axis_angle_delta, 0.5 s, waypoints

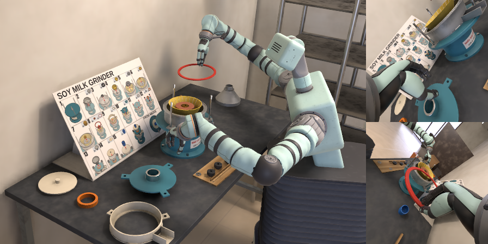R 565 -324 287, 2 8 -100, 29 95 8, 3, tips 11 30 104, 17 45 105, 5 47 106. L 605 239 149, 12 -12 -99, -69 71 -17, 34, tips 13 -16 105, 20 -62 105, 6 -63 105. Base. Camera 439 1610 978, 9 -88 -46, -99 -13 5

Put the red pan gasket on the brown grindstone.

right position: 1.1 11.5 3.3; rotation: 0.01 -0.04 1.00 12.9; gripper: 0.0; thumb: 0.5 2.9 -1.5; index: -0.1 -2.0 -1.1; middle: -0.1 -1.2 -0.7
left position: 0.0 0.0 0.0; rotation: -0.63 -0.77 -0.07 0.3; gripper: 3.4; thumb: 0.1 0.1 0.0; index: 0.0 0.0 0.0; middle: 0.0 -0.1 0.0
base: 0.0 0.0 0.0
